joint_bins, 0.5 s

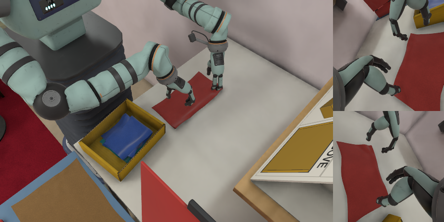R joints 61 10 -68 84 61 -88 81, 430 112 83, -16 -5 -99, 87 47 -16, 50, tips 12 8 104, 18 71 105, 4 70 105. L joints 21 36 -13 102 76 -97 20, 462 255 81, -15 7 -99, -81 56 16, 50, tips 12 -8 104, 18 -70 105, 3 -70 105. Torso joints 313. Base. Camera 773 -317 780, -40 43 -81, 74 67 -1

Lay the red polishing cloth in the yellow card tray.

124 135 119 144 123 162 70 159 128 128 128 128 128 128 128 128 128 130 129 129 115 161 133 57 157 128 128 128 128 128 128 128 128 128 128 128 128 128
